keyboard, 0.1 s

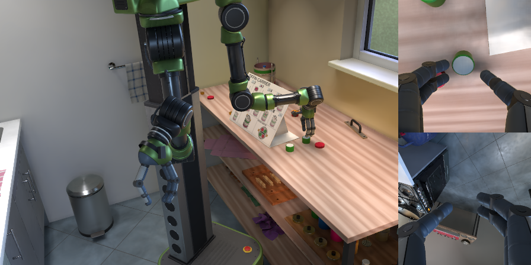R -162 583 791, -2 87 -50, 81 31 50, 36, tips 0 -27 145, 12 26 147, -12 26 147. L 465 920 1716, 0 100 0, -14 0 99, 46, tips 0 32 145, 12 -31 147, -12 -31 147. Base. Camera 1762, -4 45 89, 100 9 0

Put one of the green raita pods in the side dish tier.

L> f5 z3
